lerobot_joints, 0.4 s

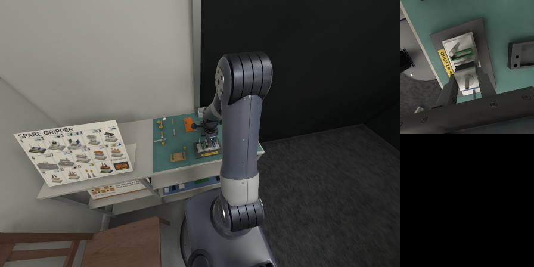R joints 2 36 105 1 39 -93, 438 -5 79, -1 0 -100, 100 -1 0, 35. Torso joints 514. Base. Head -13 52. Camera 14 151 732, 60 -15 -79, -23 -97 1
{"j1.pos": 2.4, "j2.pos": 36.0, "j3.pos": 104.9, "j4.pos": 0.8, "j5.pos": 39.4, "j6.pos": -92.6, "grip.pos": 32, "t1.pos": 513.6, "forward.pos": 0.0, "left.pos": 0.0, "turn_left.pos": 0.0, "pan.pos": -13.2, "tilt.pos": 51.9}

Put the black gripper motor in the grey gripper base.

{"j1.pos": 2.2, "j2.pos": 36.2, "j3.pos": 104.8, "j4.pos": 0.6, "j5.pos": 39.2, "j6.pos": -92.3, "grip.pos": 45, "t1.pos": 513.6, "forward.pos": 0.1, "left.pos": 0.2, "turn_left.pos": 0.0, "pan.pos": -13.1, "tilt.pos": 51.9}
